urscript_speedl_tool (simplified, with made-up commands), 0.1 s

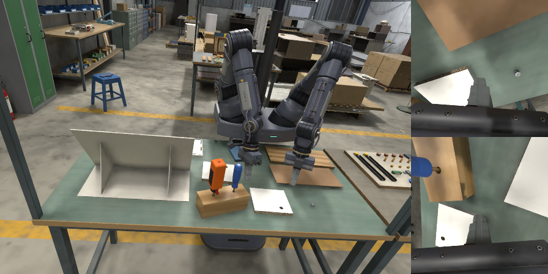R 241 610 769, 5 97 -26, -32 26 91, 0. L 437 610 766, -5 96 -26, 91 -6 -42, 0. Base. Camera 682, 5 49 87, 99 -11 0

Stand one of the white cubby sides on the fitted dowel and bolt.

right: speedl(in_tool([-0.016, 0.030, 0.118, 0.00, 0.00, 0.00]), a=5)
right: rq_move(255)
left: speedl(in_tool([0.030, -0.025, 0.115, 0.00, 0.00, 0.00]), a=5)
left: rq_move(255)
set_base([0.000, 0.000, 0.00])
